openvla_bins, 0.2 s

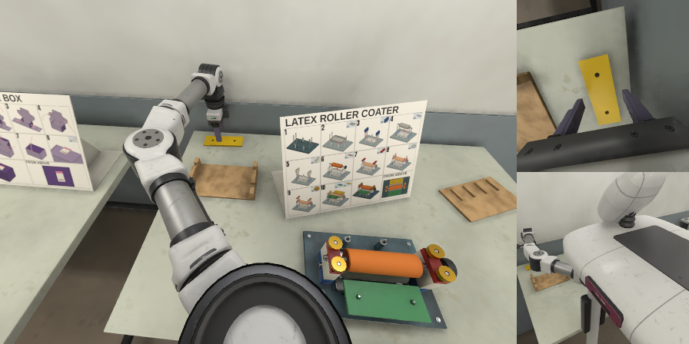R -150 -158 816, 0 64 77, 4 -77 64, 68. Base. Head 4 50. Camera 572, 0 -64 -77

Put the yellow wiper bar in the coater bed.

130 131 131 128 128 128 158 128 128 128 128 128
